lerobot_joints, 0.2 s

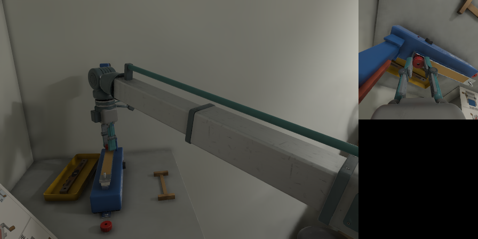R joints 52 99 270 270 0 -99 98, 651 -783 109, 0 0 -100, -50 87 0, 26. Torso joints 485. Base. Camera 556 68 458, -17 -94 -30, -98 18 -1
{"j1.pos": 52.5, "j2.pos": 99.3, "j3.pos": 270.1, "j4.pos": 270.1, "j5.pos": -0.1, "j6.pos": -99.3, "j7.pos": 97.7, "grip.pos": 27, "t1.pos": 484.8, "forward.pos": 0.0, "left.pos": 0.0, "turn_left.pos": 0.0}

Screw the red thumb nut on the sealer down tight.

{"j1.pos": 52.5, "j2.pos": 99.3, "j3.pos": 270.1, "j4.pos": 270.1, "j5.pos": -0.1, "j6.pos": -99.4, "j7.pos": 100.1, "grip.pos": 15, "t1.pos": 484.8, "forward.pos": -0.2, "left.pos": 0.0, "turn_left.pos": 0.0}
